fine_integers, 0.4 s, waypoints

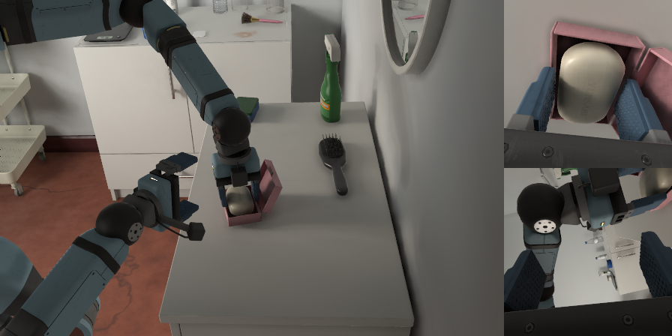R 577 64 157, 50 86 -14, -7 -12 -99, 94. L 660 183 38, 2 0 -100, 97 25 2, 60. Camera 782 -760 764, -8 82 -57, 100 6 -5
57695,6408,15742,-16646,4498,-3889,9400,65958,18346,3773,19141,24729,271,6021

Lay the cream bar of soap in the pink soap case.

57694,6395,15755,-16646,4497,-3890,9400,65804,18393,5003,19168,24709,271,7023
